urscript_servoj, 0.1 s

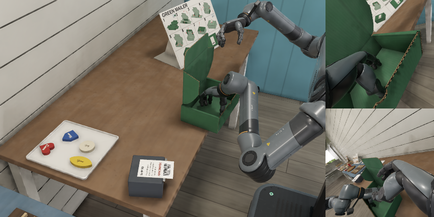R joints 9 57 13 127 111 -65 41, 473 -162 1045, -28 86 -43, 95 32 4, 47, tips 16 15 124, 26 79 125, 6 79 124, -15 79 121. L joints 31 38 -54 127 25 -76 42, 476 -5 799, 1 -1 -100, -83 55 -2, 73, tips 17 -1 124, 28 -91 125, 6 -90 124, -17 -92 121. Torso joints 545. Base. Camera 220 1181 1682, 31 -74 -60, -92 -39 1
servoj([0.1643, 0.9961, 0.2300, 2.2133, 1.9413, -1.1271, 0.7217]) # right
rq_move(129) # right
set_thumb([0.016, 0.015, 0.124]) # right
set_index([0.026, 0.079, 0.125]) # right
set_middle([0.006, 0.079, 0.124]) # right
set_ring([-0.015, 0.079, 0.121]) # right
servoj([0.5450, 0.6690, -0.9386, 2.2088, 0.4299, -1.3246, 0.7324]) # left
rq_move(60) # left
set_thumb([0.017, -0.001, 0.124]) # left
set_index([0.028, -0.091, 0.125]) # left
set_middle([0.006, -0.090, 0.124]) # left
set_ring([-0.017, -0.092, 0.121]) # left
set_torso([0.545])
set_base([0.000, 0.000, 0.0000])

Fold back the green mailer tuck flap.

servoj([0.1640, 0.9816, 0.1993, 2.2218, 1.8498, -0.9878, 0.8500]) # right
rq_move(130) # right
set_middle([0.006, 0.078, 0.125]) # right
set_ring([-0.016, 0.079, 0.121]) # right
servoj([0.5323, 0.6700, -0.9496, 2.1924, 0.4231, -1.3043, 0.7275]) # left
rq_move(100) # left
set_thumb([0.017, -0.009, 0.124]) # left
set_index([0.028, -0.088, 0.125]) # left
set_middle([0.006, -0.089, 0.124]) # left
set_torso([0.544])
set_base([0.000, 0.000, -0.0005])
